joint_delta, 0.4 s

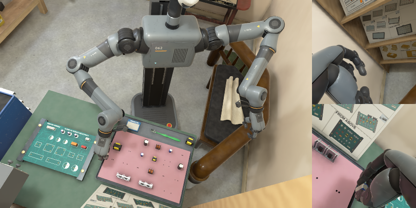R joints 8 67 -24 119 28 -72 68, 545 -354 95, 0 0 -100, 92 -39 0, 7, tips 17 33 123, 24 57 124, 6 55 124, -13 41 57. L joints -9 111 -9 130 53 -45 77, 512 379 183, 1 0 -100, -97 -26 -1, 11, tips 17 -28 107, 26 -65 109, 6 -44 75, -13 -40 66. Torso joints 656. Base. Camera 863 -225 1164, -48 13 -87, 11 99 8

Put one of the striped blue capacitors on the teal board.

R292599691508595620430493t501514495i499492497m500492496r500500500 L500499500499500500499501t500500500i500500500m500500500r500500500 B500500500
